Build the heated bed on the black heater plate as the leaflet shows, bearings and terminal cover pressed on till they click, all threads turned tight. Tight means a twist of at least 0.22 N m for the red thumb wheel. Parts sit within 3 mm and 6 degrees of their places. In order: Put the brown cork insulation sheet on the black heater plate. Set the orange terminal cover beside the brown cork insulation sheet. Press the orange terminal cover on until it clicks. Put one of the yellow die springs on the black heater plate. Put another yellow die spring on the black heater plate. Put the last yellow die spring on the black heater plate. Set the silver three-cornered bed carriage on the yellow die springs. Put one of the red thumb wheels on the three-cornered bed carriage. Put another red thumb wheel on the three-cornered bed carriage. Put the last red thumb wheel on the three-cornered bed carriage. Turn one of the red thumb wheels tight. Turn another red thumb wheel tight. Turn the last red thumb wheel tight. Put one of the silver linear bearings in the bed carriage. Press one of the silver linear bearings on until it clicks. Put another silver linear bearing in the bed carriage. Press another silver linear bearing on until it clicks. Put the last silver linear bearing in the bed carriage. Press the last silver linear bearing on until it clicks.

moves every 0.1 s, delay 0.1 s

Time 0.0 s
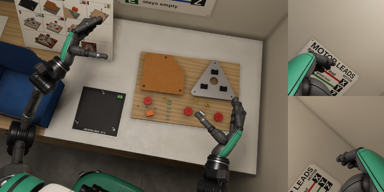C572 R551686301464503593593496536096t515488623i521606624m504606625r487607622l472604602e569747193 L466684356598503518517521404096t515512623i521394624m504394625r487393622l472396602e382757294

hold
R500497499e498502503 L500497499
R499491499e493504510 L499491499e507496498
R499484498e489501513 L499484498e512491495
R499479498e487495513 L499478498501500500500e511484493
R499475498e487490513 L499474498e510479494
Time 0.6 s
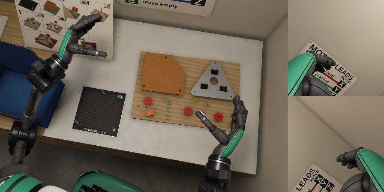C572 R551681300464503593593496536096t515488623i521606624m504606625r487607622l472604602e566748197 L466679356598503518517522404096t515512623i521394624m504394625r487393622l472396602e385755293

R499472499501500500500e487487514 L499472499e511477496
R499476501e489486510 L500476500e509478495
R500478501e490485508 L500477501e507478495
R500481501e490485505 L500480501e505480494
R500481500e490485504 L500481500e504480494
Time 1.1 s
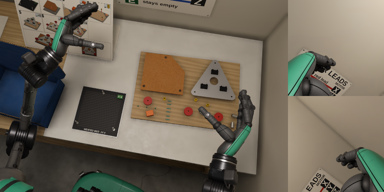C572 R550667300464502593593495536096t515488623i521606624m504606625r487607622l472604602e560741203 L466665356598502518517522404096t515512623i521394624m504394625r487393622l472396602e389743291

R500481500e490484505 L500481500e504480494
R500479500e491484505 L500480500e504479495
R500479501499500500500e491483506 L500479501e505479496
R500480501e490483507 L500479501e506479496
R500481501e489485506 L501481501e505480495
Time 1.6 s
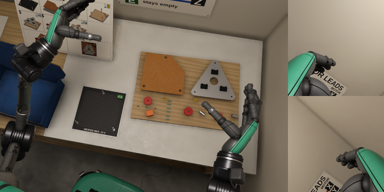C572 R550657300464503593593495536096t515488623i521606624m504606625r487607622l472604602e555732206 L466654356598502518517522404096t515512623i521394624m504394625r487393622l472396602e392731288

R500481501e488485506 L500482501e505480495
R500482501e487486506 L500482500e506481494
R500486501e485488504 L500485500499500500500e506483493
R500492501e485495506 L501492501e506490494
Re489500507 Le505497497
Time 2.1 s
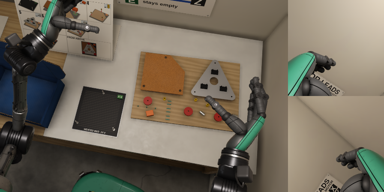C572 R551648301464503593593495536096t515488623i521606624m504606625r487607622l472604602e549725209 L466645356598503518517522404096t515512623i521394624m504394625r487393622l472396602e395721285

L500501501
hold
hold
hold
B501500502
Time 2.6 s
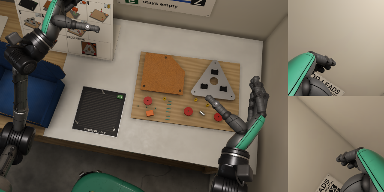C572 R551648301464503593593496536096t515488623i521606624m504606625r487607622l472604602e546725210 L466645357598503518517521404096t515512623i521394624m504394625r487393622l472396602e396721284

R500499499 B507501508
B515502518
R500501504499500500500 B523503528
B529504535
B533505540
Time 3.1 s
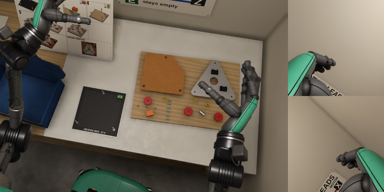C572 R546648313458503591591496542096t515488623i521606624m504606625r487607622l472604602e547725221 L458645364597503524523522405096t515512623i521394624m504394625r487393622l472396602e393720287

B534505541
R499498499 B532505539
B527504534
B520503526
B512501515
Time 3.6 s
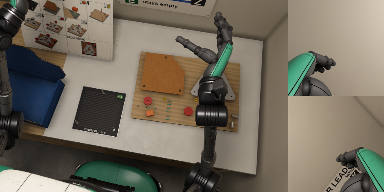C572 R533648344446503584584496554096t515488623i521606624m504606625r487607622l472604602e546725251 L439646382593503537536521409096t515512623i521394624m504394625r487393622l472396602e385720296

hold
R501498495
hold
hold
hold
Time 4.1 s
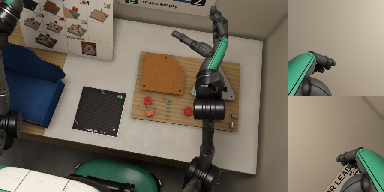C572 R531648346445503583583496555096t515488623i521606624m504606625r487607622l472604602e546725257 L437645382592503539537522410096t515512623i521394624m504394625r487393622l472396602e384720297

hold
hold
hold
hold
hold
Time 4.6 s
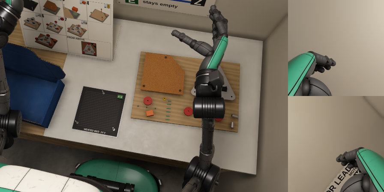C572 R531648346445503583583496555096t515488623i521606624m504606625r487607622l472604602e546725257 L437645382592503539537521410096t515512623i521394624m504394625r487393622l472396602e384720297

hold
Li499500500m500505500r500501500
Li497500500m500529496r500518501l500505503
Li496500500m501553477r501547490l503533506
Li495500500m502553460r502563461l507560489
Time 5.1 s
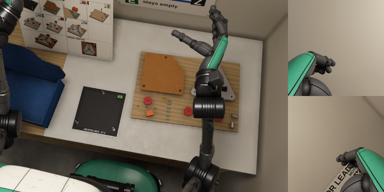C572 R531648346445503583583496555096t515488623i521606624m504606625r487607622l472604602e546725257 L437645382592503539537521410094t515512623i519394624m504413624r488404623l472399604e384720297

Lm502531455r502544450l507558460
Lm501511471r501518457l502530455
Lm500501489l501505469
Lm500501497r501501493l500499491
Lr501500498l501500498
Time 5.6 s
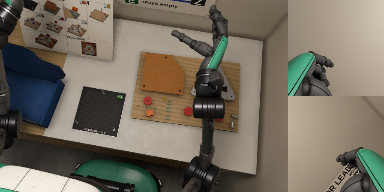C572 R531648346445503583583496555096t515488623i521606624m504606625r487607622l472604602e546725257 L437645382592503539537521410072t515512623i515395624m506456576r489460568l478461562e384720297

Ll501500498
Lr500500499
hold
Ri499500500m500496500
Ri497500500m500476497r500484501l500495502
Ri496500500m501449480r500456492l502471507
Ri495500500m502445456r502438465l506442491
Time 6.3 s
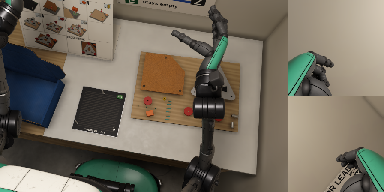C572 R531648346445503583583496555096t515488623i520606624m504599625r487603622l472603603e546725257 L437645382592503539537521410072t515512623i515395624m506457575r490460566l479461560e384720297

Rm502466456r503452448l507442463
Rm501488473r502478457l505467455
Rr501497480l501493467
Rm500499495r500500495l500500489
Rr500500498l501500498
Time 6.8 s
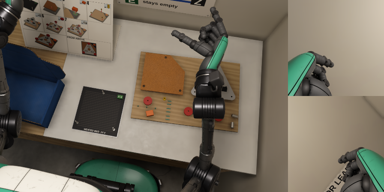C572 R531648346445503583583496555072t515488623i515605624m506544578r490539570l479539565e546725257 L437645382592503539537521410072t515512623i515395624m506457575r490460566l479461560e384720297

Rr500501497l500500498
Rr500501497
Rr500500498l500500498
Rr500500499
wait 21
R501502500499500499500i500498501 L501503499500500501500i500502501
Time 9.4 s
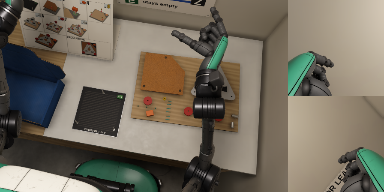C572 R531648346445503583583496555072t515488623i515605624m506544574r490540566l479539560e546725257 L437645382592503539537521410072t515512623i515395624m506457575r490460566l479461560e384720297

R504515501496497496500t500506502i500488502 L507517497500501506500t500494502i500512502
R508528502493494492500t500511501i500483501 L513531495501501511500t500489501i500517501
R511535502492493490500t500511501 L516539494501501514500t500489501
R511536503491492489500t500511500i500490500 L518540493500501515500t500489500i500508500
R510536504491492489500t500511500i500489500 L518540493499501515500t500489500i500504500
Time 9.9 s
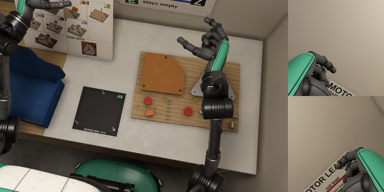C572 R534660347440518578578492562053t515499625i515588625m506544574r490540566l479539560e550726250 L442659380591517538532528410052t515501625i515412625m506457575r490460566l479461560e381724293

R509536504491492489500t500512500i500487500 L517540494499501515500t500490501i501513500m500500499r500500499l500500499
R509536504491493489500t500511500i500488500 L517540494499501514500t500499500i500501500r499500500
R508536504491493489500t500510500i500488500 L517540494499501514500t500498500i500501500
R508537504492492489500t500510500i500488500 L518540494499501514500t500500499i500494500r500500501
R508537505492492489500t500509500i501488500 L518540494498501515500i500497500m500500501
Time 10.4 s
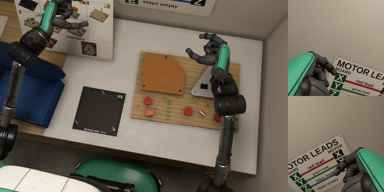C572 R539681349436543563566489574027t515515625i515570625m506544574r490540566l479539560e555725242 L451682377584541536523534409041t515493625i515417625m506457574r490460566l479461559e378729288

R508537506492492488500t500510500i500495500 L519540495498501515500
R507537506491493488500t500511500i500496500 L519540495498501514500
R506538506492493488500t500511500 L519540495497501514500e502502499
R506538506492492488500t501509498i502488497m500500499r500500499l500500499 L519539495497501514500e504500501
R506538506492492488500t500501500i500499500m500500501r500499500 L520539495497500514500e507501502
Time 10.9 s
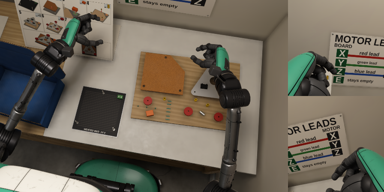C572 R542702352439565546552488585007t515531625i516561626m506544574r490540566l479539560e559723238 L461704374570564532512534407041t515492624i515415625m506457575r490460566l479461559e379731286

R505538507492493488500t500505499i500496499m500499500r500500499 L521539495496500514500e511501502
R504539508493493488500t501517495i502487495m500500498r500501498l500501498 L521539496495501514500
R504538508493493488500t500501500i500501500m500500499r500501500l501500500 L521539496495501514500
R504540508493493488500t499496501i499507502m500500501r500500501 L521540496495501514500
R503540508493493487500l500500501 L522539496494501514500
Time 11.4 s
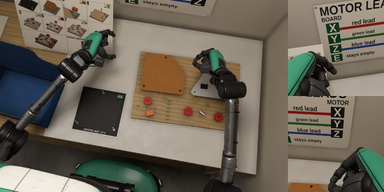C572 R545724355450582527537491593000t516538623i517553624m506544573r490541565l479539559e560721241 L471726371552582526502529404041t515492624i515415625m506457575r490460566l479461559e385731287

R502540509493493487500l500500501 L522539497494502514500
R501540510494493487500 L523539497493502514500e521494509
R501541510494494487500 L523539498492502513500e519487515
R500541510494494486500 L523538498492502513500e522485515
R499540511494494486500 L523537499492503513500
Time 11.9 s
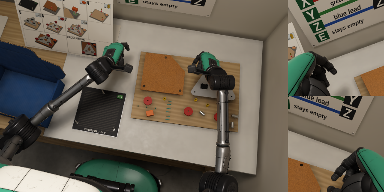C572 R547746359469594511523496597003t515534624i516560625m506543575r490540566l479539560e557721247 L482748369530595513493516401042t515492624i515415625m506457575r490460566l479461559e396728291

R499539510495495487500 L523535499491503512500
R499533508496496489500 L519529499492503510500
R498524507497497492500 L515521499494503507500
R499513504499499495500 L508511499497502504500
R499503501500500498500
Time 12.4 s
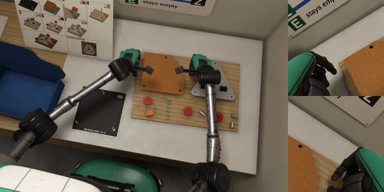C572 R547764364487599501514501599003t515534624i516560625m506543575r490540566l479539560e552721254 L492764368512599498486500401042t515492624i515415625m506457575r490460566l479461559e411722295

hold
hold
L500500500
R500500500
R500505499 L501505500
R500514499 L501513498500499500500
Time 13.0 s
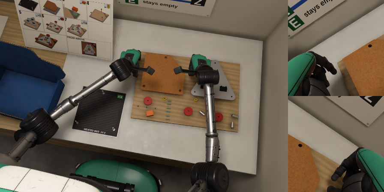C572 R547764364488599502514500599003t515534624i516560625m506543575r490540566l479539560e551721255 L492764368512599498486500401042t515492624i515415625m506457575r490460566l479461559e412722295

R500520498 L502520497
R500522498500499500500 L502522497
R499521498 L502521497499499500500
R499518499 L501519498e502501499
R499514499 L502515498e500498502
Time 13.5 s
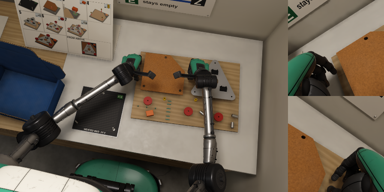C572 R547774363488599501513500599003t515534624i516560625m506543575r490540566l479539560e549724254 L493774367512599498487499401042t515492624i515415625m506457575r490460566l479461559e414724293

R498511500 L502512499e500497503
R497508500 L503507500e501496502
R496505500 L504504499e502496502
R495501500 L504501499e502495502
R495500500 L505500499e502495503
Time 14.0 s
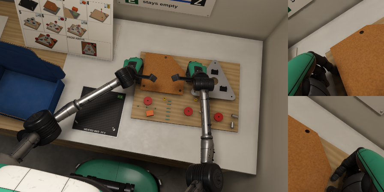C572 R546779363488599501513500599003t515534624i516560625m506543575r490540566l479539560e548725254 L494779366512599497487499401042t515492624i515415625m506457575r490460566l479461559e415722294

R495500500 L505500499e503495503
R495500501 L505500499e503495503
R495499501 L505499499e503495502
Rt502499501 L504499499
Li501500500
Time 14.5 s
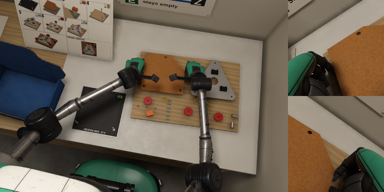C572 R545779363488599502514500599003t513534624i515560626m506543575r490540566l479539560e547726254 L496780366511599498488499401042t513492624i514415625m506457575r490460566l479461559e416719296

Lt503499501
Rt503499500 Lt504499501
R496499501 L503498499t505499501
R496497501 L503496499i502501500
R496494500t504499501 L503493499e497495504
R496489500 L503489498t504497500i502505500m500500499r500500499e496493506
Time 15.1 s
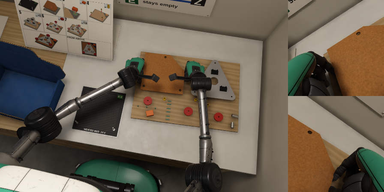C572 R544778363488599502514500599004t514534624i515560626m506543575r490540566l479539560e548725254 L496779366511599498488499401041t513492625i514415625m506457575r490460566l479461559e416719297

R496486497 L503485495t503490500i502511500m500500497r500500497l500499498e494495505
R495484493t504499500 L502483490t503484499i502516499l501500497e491499503
R493484484 L501483482t503488499i502510500m500500497r500500497l501500497e486504502
R492484474t505499500 L499484472t501497499i501502500m500500497r500500497l501499498e481508499
R490486466 L498485464t501504500i501496501m500500497r500500497l500500498e479510497
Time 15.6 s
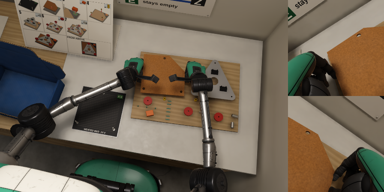C572 R543771357489599502514500599004t513533624i516560625m506543575r490540566l479539560e552726247 L495771360511599498488499401024t514479624i514425625m506457571r490460562l479461556e409719298

R490485464t506500500i500501500 L497485461t501507501i501495501m500500497r500500497l500500498e481509496
R490486464 L497486461t501507501i501495501m500500497r500499498l500499498e483508496
R490486465e517491470 L497486462t502506500m500499499l500499500e485507495
R491488466t506500500 L497487464i502498500m500500501r500499501l500500501e488506495
R492488469 L497488467t503503500i502498500m500500502r500500502l500501502e491505496
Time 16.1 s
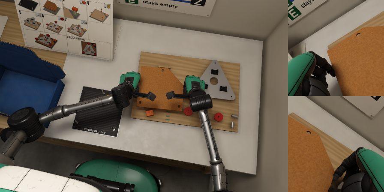C572 R540764340489599502514499599004t514533624i516560625m506544575r490540566l479539560e560724233 L492765343512599498488500401034t513486624i513419626m506456567r490459560l479459554e401723296

R492490476i500501500 L499490474m500500503r500500503l500501502
R493494484t506500500 L500494482t503503501l500500502
R495497492 L501496490i502499500m500500502r500500502
R496498497 Lm500500502l501500501
Ll501500501
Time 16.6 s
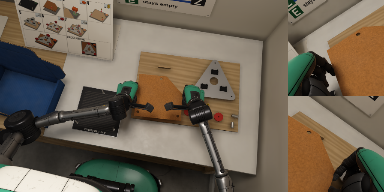C572 R538761330489599502513500599004t514533624i516560625m506544575r490540566l479539560e564720224 L490762333511599498488499401038t512489625i513417625m506456571r490459563l478460557e397725295

Lr500500501
Ri500501500
B500504503
Rt507500500 Lm500500501 B499514511
Rt503504499i501497499m500500499 Ll500500501 B499526520
Rt502510497i502490497m500500497r500500497l500500498 B498531525
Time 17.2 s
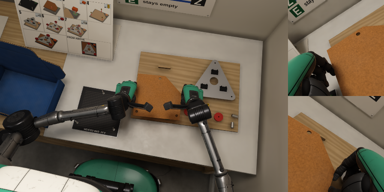C572 R536761331488599501512500599004t515533624i516560625m506544575r490540566l479539560e562719226 L487762334511599498489499401038t512489625i513416625m506456572r491460564l479460558e394725294

Rt502517494i503484494l501500497 B498526521
Rt503518493i503482493m500500497r500500497 B499514511
Rt502511496i502488495m500500497r500500497l501501497 Lt503501500
Rt502507498i502491497m500500497r500500497
Rt502504499i501494498m500500497r500500497l500500498
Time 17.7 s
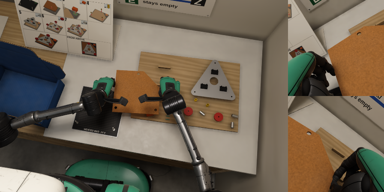C572 R517760337489599501507500600000t514543621i517553623m506544571r490540562l479539557e552720233 L468761337512599498495499400038t511490625i514417625m506456573r491460564l479460559e380725292

Rt501501500i500497499m500500497r500500497l500500498
Rt501499501i500499500m500500497l500500498
Rt501497501i500501500m500500497r500501498l500501498
Rt501496501i500502500
Rt501496501i500502500m500500501r499502501l500501501
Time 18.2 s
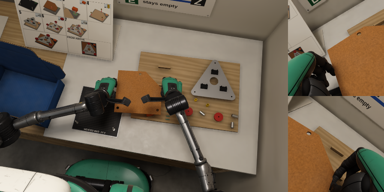C572 R518761337489599501507500600000t514541622i516554624m506544566r490540558l479540553e552719233 L469762337512599498495499400038t511490625i514417625m506456573r491460564l479460559e380725292

Rt501496501i500502501m500500502r499501502l500500502
Ri499502501m500500503r500500503l500499503
R493499499i500501501m500500503r500499503 L500498498
R490500497m500500503l501499502 L497499496
R485501492500500500500t502498501r500500502 L491500492500502499500
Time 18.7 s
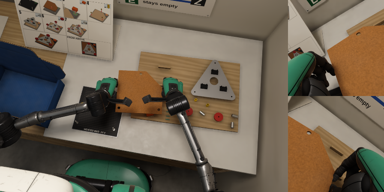C572 R518761337488599501507500600000t514537623i516558625m506544568r490541561l478540555e552720233 L470762337511599498495499400038t512490625i514417625m506456573r491460564l479460559e380725292

R477502487500501500500m500500502 L484502488
R469504482500502501500i500501500l500500501 L476503484500503499500
R463504478500502501500t502498501r500500501 L469503481500503499500
R460505476m500500501l500500501 L466504479500504500500
R459505476499501500500r500500501 L466504479500504500500e461497487
